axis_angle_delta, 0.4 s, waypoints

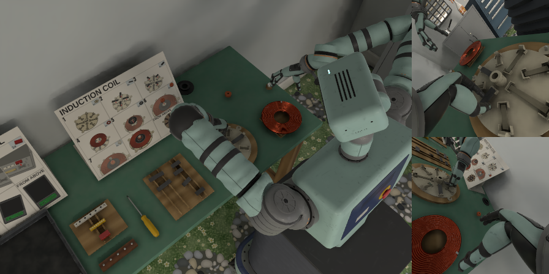R 434 -239 911, 0 0 -100, 82 57 0, 81, tips 13 -10 103, 20 89 104, 5 90 105. L 485 41 788, 0 0 -100, 20 98 0, 6, tips 13 -25 104, 13 -51 105, 5 -36 58. Base. Camera -51 561 1960, 41 -35 -84, -65 -76 0

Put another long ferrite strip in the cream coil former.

right position: 0.0 0.0 0.0; rotation: -0.99 0.11 -0.02 0.1; thumb: 0.0 0.0 0.0; middle: 0.0 0.0 0.0
left position: 0.0 0.0 0.0; gripper: 1.4; thumb: 0.0 0.5 -0.1; index: -0.1 -0.6 0.0; middle: 0.0 0.0 0.0
base: 0.0 0.0 0.0
